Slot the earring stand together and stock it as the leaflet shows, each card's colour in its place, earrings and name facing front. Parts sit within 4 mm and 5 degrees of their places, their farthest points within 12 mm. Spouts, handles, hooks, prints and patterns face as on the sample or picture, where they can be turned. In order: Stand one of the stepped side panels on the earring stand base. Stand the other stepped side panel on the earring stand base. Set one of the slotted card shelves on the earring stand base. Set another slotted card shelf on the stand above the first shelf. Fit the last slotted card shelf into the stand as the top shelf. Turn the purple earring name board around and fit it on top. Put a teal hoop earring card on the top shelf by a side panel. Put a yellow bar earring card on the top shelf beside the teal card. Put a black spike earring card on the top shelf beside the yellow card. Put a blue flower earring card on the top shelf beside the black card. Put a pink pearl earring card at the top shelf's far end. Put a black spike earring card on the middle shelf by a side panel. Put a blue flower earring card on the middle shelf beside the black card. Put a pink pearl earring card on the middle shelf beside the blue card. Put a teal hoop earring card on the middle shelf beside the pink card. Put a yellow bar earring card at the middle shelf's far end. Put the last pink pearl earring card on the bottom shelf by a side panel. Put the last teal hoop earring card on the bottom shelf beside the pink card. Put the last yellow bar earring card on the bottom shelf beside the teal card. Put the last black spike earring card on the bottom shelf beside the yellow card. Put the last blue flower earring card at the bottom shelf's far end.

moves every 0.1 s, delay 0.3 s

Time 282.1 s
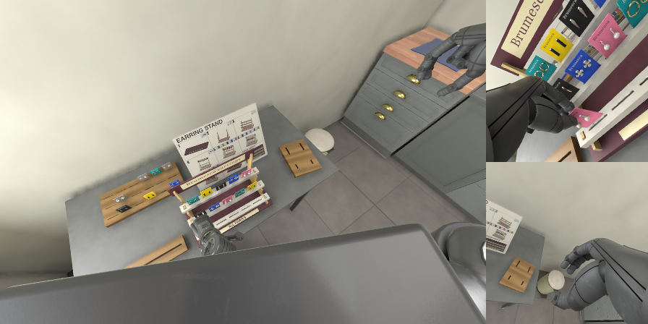C559 R588551322499600500486500599036t513515604i520563605m505563605r491534556l482532550e627539242 L466669281478598500550511414000t513465605i520456606m506454605r492465549l482465544e455615193

L500502499500494499500
L500504499499490499500e508503507
L500505500499490499500e505504508
L498506501
L497506501
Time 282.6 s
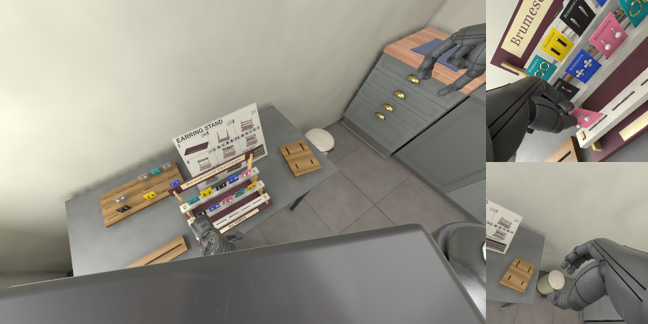C559 R588551322499600500486500599036t513515604i520563605m505563605r491534556l482532550e627539242 L465669282479598499551511415000t513465605i520456606m506454605r492465549l482465544e456615193

L499506502498499504500e498505510
L502506502496500507500e498508516
L504506503494499509500e502508519
L502506503495496507500e509506517
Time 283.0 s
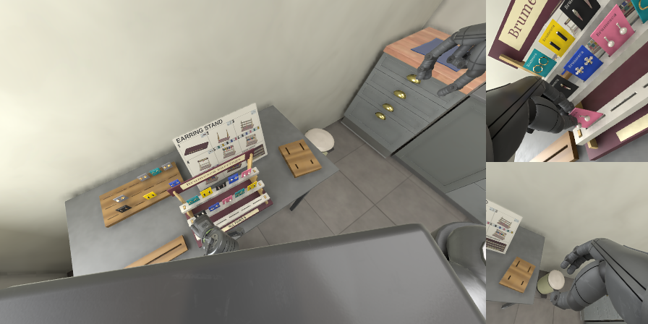C559 R588551322499600500486500599036t513515604i520563605m505563605r491534556l482532550e627539242 L465671282480598497558509419000t513465605i520456606m506454605r492465549l482465544e457616195

L501506503496494505500e514504514
L500505502497495502500
hold
hold
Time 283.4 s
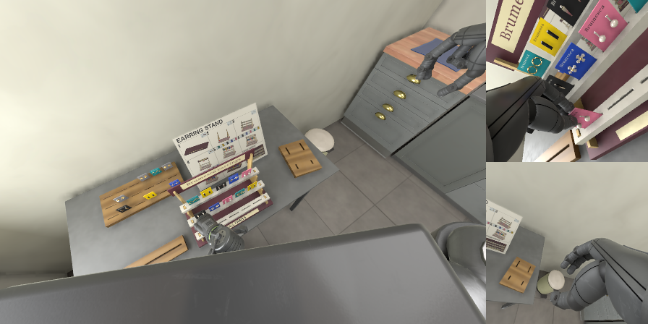C559 R588551322499600500486500599036t513515604i520563605m505563605r491534556l482532550e627539242 L466673282472596492559510420000t513465605i520456606m506454605r492465549l482465544e458619200

L499500499500499500500
hold
hold
Lt501495498i499503499m500502499
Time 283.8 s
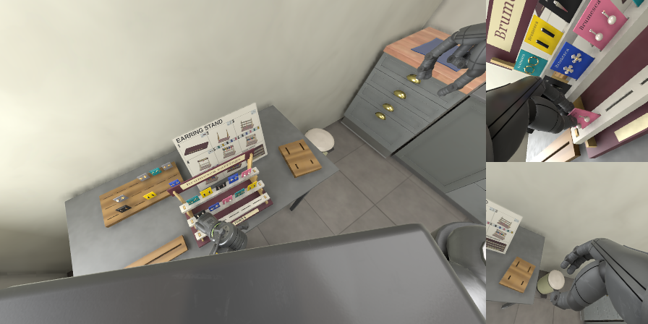C559 R588551322499600500486500599036t513515604i520563605m505563605r491534556l482532550e627539242 L466674283470595488562510422000t512465605i520456606m506454605r492465549l482465544e460619203

Lt500499500i500501500m500501500
Lt500501500i500499500m500499500
Lt500501500i500498500m500498500
Lt500502500i500497500m500497500
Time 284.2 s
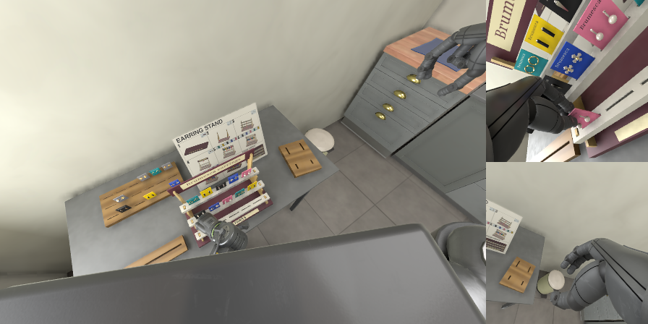C559 R588551322499600500486500599036t513515604i520563605m505563605r491534556l482532550e627539242 L466674283470595488563510423000t512466605i520456606m506454605r492465549l482465544e460619203

Lt500502500i500497500m500497500
L499500500t500508500i500492500m500493500r500500502l500500501
Lt501509500i500491500m500493500r500501504l500500503
Lm500496500l500502504
